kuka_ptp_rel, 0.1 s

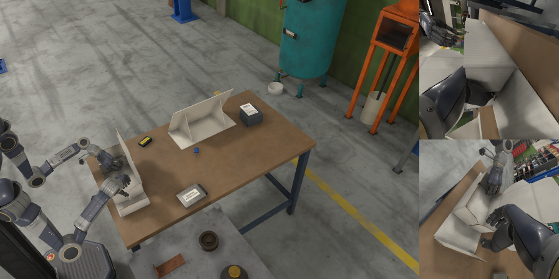R joints 41 33 -48 98 57 -87 -69, 488 -124 926, 33 1 -95, 6 100 4, 40, tips 15 19 124, 21 75 125, 4 74 125, -12 75 121, -28 77 109. L joints 20 8 -10 88 53 -70 -121, 518 147 820, 67 -7 -74, 1 100 -8, 0, tips 16 -42 122, 21 -55 125, 4 -54 124, -13 -52 121, -27 -53 108. Torso joints 604. Base. Camera 419 -1184 2186, 34 64 -69, 86 -50 -4

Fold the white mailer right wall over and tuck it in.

R: PTP_REL {A1 2.69, A2 -0.75, A3 0.89, A4 -0.46, A5 0.95, A6 -0.57, A7 -4.29}
R: GRIP(40.1)
